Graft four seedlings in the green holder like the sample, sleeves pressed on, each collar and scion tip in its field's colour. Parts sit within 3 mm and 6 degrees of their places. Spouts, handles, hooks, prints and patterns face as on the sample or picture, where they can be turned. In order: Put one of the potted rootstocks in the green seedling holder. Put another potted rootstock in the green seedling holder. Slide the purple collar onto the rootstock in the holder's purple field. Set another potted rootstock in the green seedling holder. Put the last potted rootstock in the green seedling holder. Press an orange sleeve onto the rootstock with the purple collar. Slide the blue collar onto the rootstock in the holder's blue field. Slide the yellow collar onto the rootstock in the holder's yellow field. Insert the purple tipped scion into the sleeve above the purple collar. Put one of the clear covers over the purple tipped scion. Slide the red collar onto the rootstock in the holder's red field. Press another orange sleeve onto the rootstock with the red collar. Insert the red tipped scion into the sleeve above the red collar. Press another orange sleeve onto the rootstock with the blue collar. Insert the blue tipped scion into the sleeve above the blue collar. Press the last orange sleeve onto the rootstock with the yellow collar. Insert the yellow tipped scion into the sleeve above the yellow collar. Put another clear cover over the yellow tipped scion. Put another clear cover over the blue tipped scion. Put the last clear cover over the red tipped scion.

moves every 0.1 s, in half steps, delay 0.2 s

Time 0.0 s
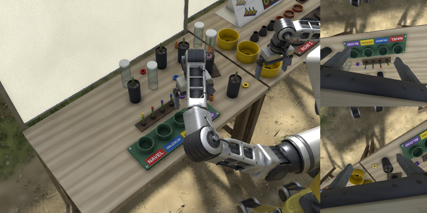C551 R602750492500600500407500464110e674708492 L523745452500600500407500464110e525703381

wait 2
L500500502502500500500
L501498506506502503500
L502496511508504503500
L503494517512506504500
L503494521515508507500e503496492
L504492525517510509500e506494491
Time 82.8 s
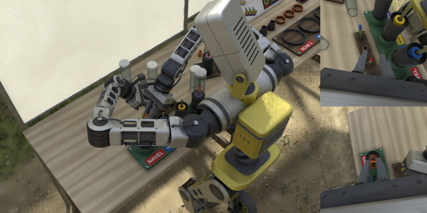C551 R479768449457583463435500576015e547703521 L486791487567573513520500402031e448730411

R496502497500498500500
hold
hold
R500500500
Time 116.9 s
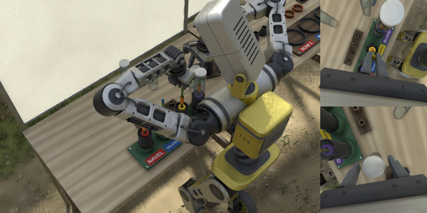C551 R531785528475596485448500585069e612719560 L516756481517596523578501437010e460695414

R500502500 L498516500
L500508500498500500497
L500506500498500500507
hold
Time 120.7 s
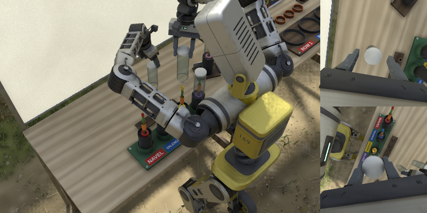C551 R515720481495596471401500517046e575689537 L484775537522596520566500425070e463715455

hold
hold
hold
hold
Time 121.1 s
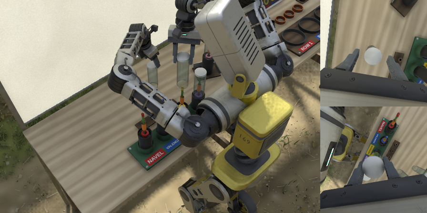C551 R515721479495596471401500516046e574688536 L484775537522596520566500425070e463715455

hold
L500498500
L502498500
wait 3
R502512498502498500500 L500520500
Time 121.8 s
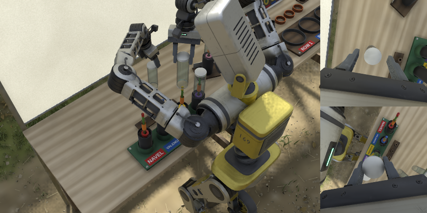C551 R515721479495595471401500516046e574689536 L485775537522596520566500425070e463715455

R502530498 L500538500
R500552500 L500546500
R500570500 L500540500
R502586500 L500530500
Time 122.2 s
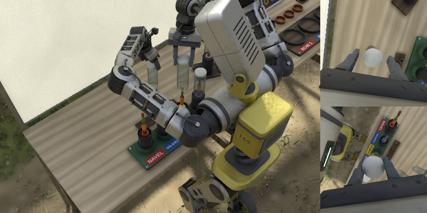C551 R515727479495596471401500515046e573691538 L485781537522595520566500425070e462718455

R502592500 L500518500500500500473
R500588500e495526515
R500576500
R500556500
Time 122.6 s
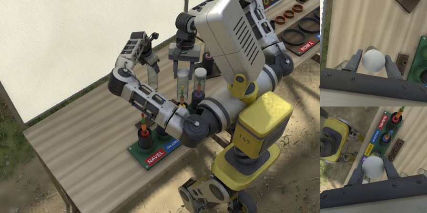C551 R516746479496596471401500515046e572697542 L485786537522596519566500425047e462720456

R500538500
R500526500
R500520500
R500516500
